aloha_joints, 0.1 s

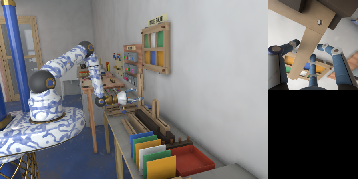R joints -47 59 -11 122 41 -85 -78, 586 205 949, 100 0 1, 0 100 8, 46, tips 0 -51 146, 18 11 147, -18 10 146. Torso joints 565. Base. Camera 231 -914 1263, 27 94 -22, 96 -29 -4
[-0.825, 1.037, -0.192, 2.122, 0.718, -1.481, -1.356, 0.32, 0.000, -0.051, 0.146, 0.018, 0.011, 0.147, -0.018, 0.010, 0.146, 0.565, 0.000, 0.000, 0.000]

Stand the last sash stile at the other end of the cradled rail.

[-0.841, 1.033, -0.181, 2.153, 0.740, -1.506, -1.347, 0.32, 0.000, -0.051, 0.146, 0.018, 0.011, 0.146, -0.019, 0.010, 0.146, 0.565, 0.000, 0.000, 0.000]
